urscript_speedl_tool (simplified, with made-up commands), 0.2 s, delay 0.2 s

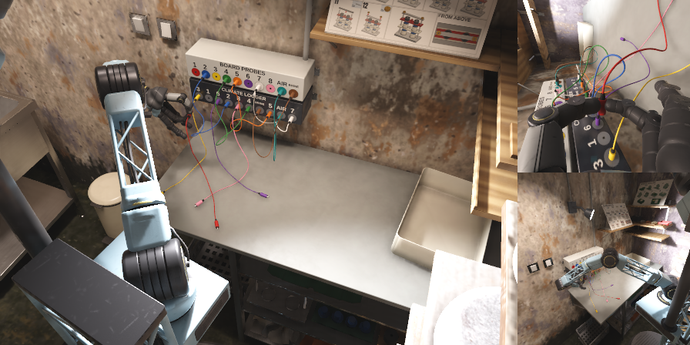R -274 987 1266, 90 40 -19, -38 91 16, 5, tips 0 -17 157, 30 95 176, 0 11 160, -30 95 176. Base. Camera 1239, -1 72 70, 100 2 0

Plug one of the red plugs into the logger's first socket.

speedl(in_tool([-0.088, 0.002, 0.010, 0.00, 0.00, 0.00]), a=5)
rq_move(255)
set_thumb([0.000, 0.000, 0.000])
set_index([0.000, 0.000, 0.000])
set_middle([0.000, 0.000, 0.000])
set_ring([0.000, 0.000, 0.000])
set_base([0.000, 0.000, 0.00])
